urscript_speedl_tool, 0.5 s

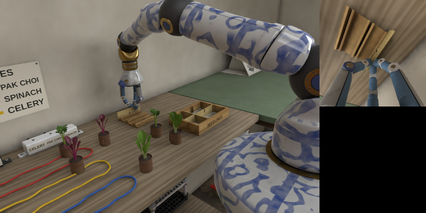R -123 347 893, 0 100 0, -71 0 70, 0, tips 0 -10 147, 6 4 146, -5 4 146. Base. Camera 1186, -2 37 93, 100 5 0

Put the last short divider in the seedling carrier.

speedl(in_tool([-0.006, -0.012, -0.059, 0.03, -0.01, 0.19]), a=5)
rq_move(240)
set_thumb([0.000, 0.000, 0.000])
set_index([0.000, 0.000, 0.000])
set_middle([0.000, 0.000, 0.000])
set_base([0.000, 0.000, 0.000])
